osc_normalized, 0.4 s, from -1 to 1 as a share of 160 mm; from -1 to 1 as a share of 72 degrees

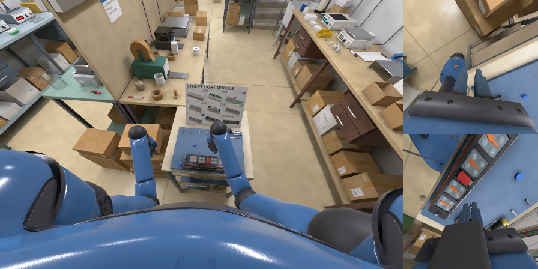R 457 -38 113, 0 -1 -100, 64 77 0, 8. L 409 334 97, 0 0 -100, 77 -63 0, 19. Base. Camera 99 6 845, 53 5 -84, 9 -100 0

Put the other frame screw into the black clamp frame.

[-0.204, 0.667, -0.001, 0.002, -0.002, 0.618, 1.00, 0.000, 0.000, 0.000, 0.000, 0.000, 0.000, 0.59, 0.000, 0.000, 0.000]
